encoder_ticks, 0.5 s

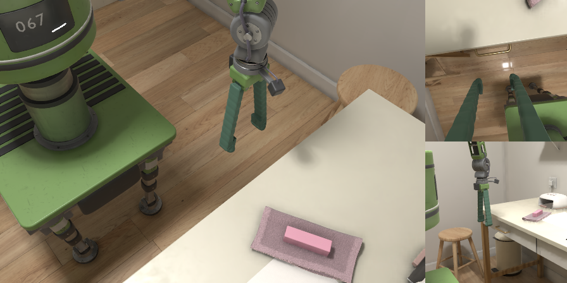R joints -31 70 95 0 15 31, 538 278 107, 1 0 -100, 0 -100 0, 85. Torso joints 110. Camera 945 -190 856, -46 41 -79, 66 75 1
1699,2840,3132,2048,2215,2398,85,110

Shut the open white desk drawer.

1695,2827,3145,2048,2220,2401,140,110
